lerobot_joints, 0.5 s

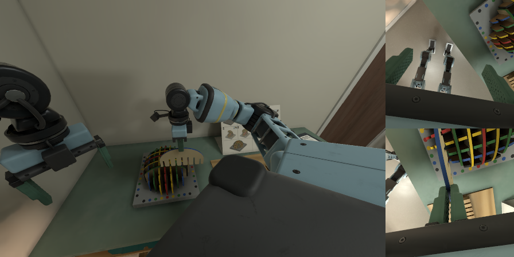R joints 87 62 -57 118 91 -109 7, 400 -320 275, -1 0 -100, 72 -69 0, 5. L joints 115 6 -78 86 -81 104 -98, 431 -31 359, 0 0 -100, 0 -100 0, 110. Torso joints 484. Base. Head -49 34. Camera 116 -67 624, 54 -62 -56, -75 -66 0
{"right_j1.pos": 87.2, "right_j2.pos": 62.5, "right_j3.pos": -57.0, "right_j4.pos": 118.4, "right_j5.pos": 90.7, "right_j6.pos": -108.9, "right_j7.pos": 7.4, "right_grip.pos": 5, "left_j1.pos": 115.4, "left_j2.pos": 6.2, "left_j3.pos": -77.6, "left_j4.pos": 86.1, "left_j5.pos": -81.0, "left_j6.pos": 103.9, "left_j7.pos": -98.0, "left_grip.pos": 100, "t1.pos": 483.5, "forward.pos": 0.0, "left.pos": 0.0, "turn_left.pos": 0.0, "pan.pos": -48.7, "tilt.pos": 34.4}

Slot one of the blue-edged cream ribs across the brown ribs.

{"right_j1.pos": 96.7, "right_j2.pos": 51.6, "right_j3.pos": -71.8, "right_j4.pos": 109.2, "right_j5.pos": 88.5, "right_j6.pos": -102.3, "right_j7.pos": 6.4, "right_grip.pos": 0, "left_j1.pos": 115.4, "left_j2.pos": 6.2, "left_j3.pos": -77.6, "left_j4.pos": 86.1, "left_j5.pos": -81.0, "left_j6.pos": 103.9, "left_j7.pos": -97.9, "left_grip.pos": 100, "t1.pos": 483.1, "forward.pos": -0.2, "left.pos": 0.0, "turn_left.pos": 0.0, "pan.pos": -48.7, "tilt.pos": 34.4}
